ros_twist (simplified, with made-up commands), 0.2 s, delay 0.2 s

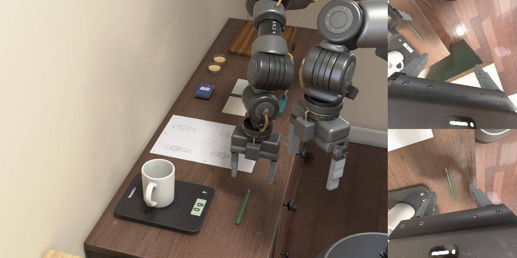R 582 -66 92, 1 0 -100, -71 71 -1, 79. L 612 162 292, 0 0 -100, 0 100 0, 110. Camera 1216 792 945, -40 -73 -56, -88 47 2

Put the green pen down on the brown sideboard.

right_twist: {linear: {x: -0.052, y: -0.021, z: 0.041}, angular: {x: 0.00, y: 0.00, z: 0.00}}
right_gripper: {position: 0.110}
left_twist: {linear: {x: 0.000, y: 0.000, z: 0.000}, angular: {x: 0.00, y: 0.00, z: 0.00}}
left_gripper: {position: 0.110}
